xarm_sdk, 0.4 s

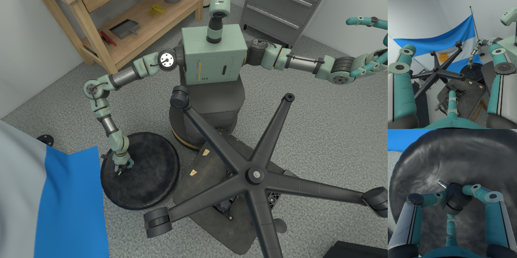R 400 -565 394, 25 -25 -93, -84 43 -34, 39, tips 0 -18 143, 30 13 146, -29 13 146. L 371 318 1156, 8 -99 -7, -99 -9 7, 142, tips 0 82 147, 71 -41 147, -71 -41 147. Camera 708 -187 1468, -42 7 -90, 13 99 2
right.set_servo_cartesian([400.0, -565.0, 394.2, -160.1, -6.0, -119.3])
right.set_gripper_position(233)
right.move_thumb(0.0, -17.7, 142.8)
right.move_index(29.6, 13.5, 145.8)
right.move_middle(-29.5, 13.0, 145.5)
left.set_servo_cartesian([371.1, 317.7, 1155.9, 137.0, -84.4, -42.2])
left.set_gripper_position(850)
left.move_thumb(0.0, 82.0, 146.6)
left.move_index(71.1, -41.0, 146.5)
left.move_middle(-71.1, -41.0, 146.5)

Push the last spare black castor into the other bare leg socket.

right.set_servo_cartesian([399.4, -565.0, 432.3, -160.1, -6.0, -119.2])
right.set_gripper_position(144)
right.move_thumb(0.0, -7.9, 138.2)
right.move_index(2.6, 3.5, 133.8)
right.move_middle(-3.5, 3.5, 134.6)
left.set_servo_cartesian([371.0, 318.1, 1155.8, 137.3, -84.5, -42.4])
